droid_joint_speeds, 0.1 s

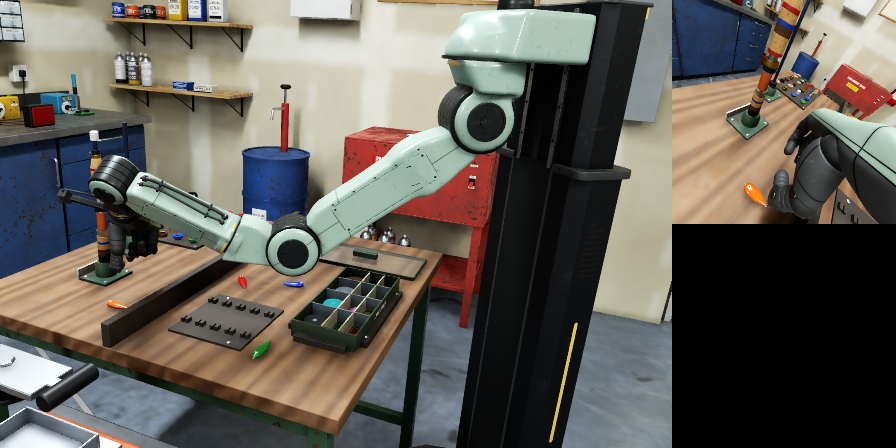R joints 16 46 70 -41 -109 86, 696 -307 86, 14 -7 -99, -42 -91 0, 15, tips 22 32 128, 24 81 131, 8 52 90, -13 48 79. Torso joints 493. Base. Camera 647 846 562, -33 -89 -32, -94 33 5

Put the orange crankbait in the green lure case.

[-0.16, 0.29, -0.90, 0.05, -0.03, 1.02, 0.87, 0.000, 0.000, 0.000, 0.000, 0.000, 0.000, 0.000, 0.000, 0.000, 0.000, 0.000, 0.000, 0.000, 0.000, 0.000, 0.00]
